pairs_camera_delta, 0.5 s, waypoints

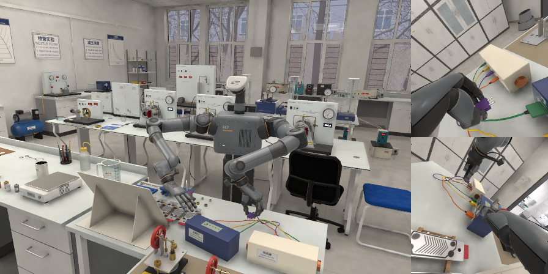R -120 344 1370, 10 99 13, 66 3 -75, 28, tips 58 103 74, 33 143 96, 6 153 101, -22 144 97. L 207 346 1279, -4 98 22, -91 -13 39, 18, tips 15 -29 123, 25 -63 125, 6 -64 124, -13 -42 57. Base. Camera 780, 2 -97 -26

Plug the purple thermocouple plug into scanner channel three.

R: grip=+1 thumb thumb_x=+0 thumb_y=+0 thumb_z=+0 index index_x=+0 index_y=+0 index_z=+0 middle middle_x=+0 middle_y=+0 middle_z=+0 ring ring_x=+0 ring_y=+0 ring_z=+0 | L: position x=-52 y=-10 z=+32 rotation rx=+0.0 ry=+7.4 rz=+2.1 grip=-15 thumb thumb_x=+7 thumb_y=-42 thumb_z=-21 index index_x=-2 index_y=+23 index_z=-10 middle middle_x=+0 middle_y=+20 middle_z=-9 ring ring_x=+0 ring_y=+0 ring_z=+0 | base forward=+0 left=+0 turn_left=+0.0
